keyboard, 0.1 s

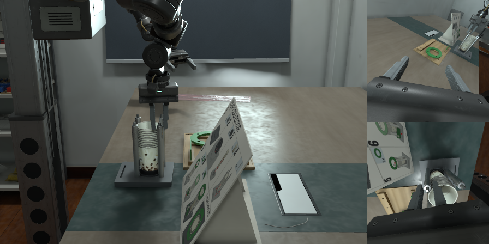R -75 440 1248, 0 100 0, -99 0 -11, 24. L -4 411 1882, 43 31 -85, -89 -2 -46, 88. Base. Camera 625, 0 33 94, 100 1 0

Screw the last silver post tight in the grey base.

R> a1 q8 z6
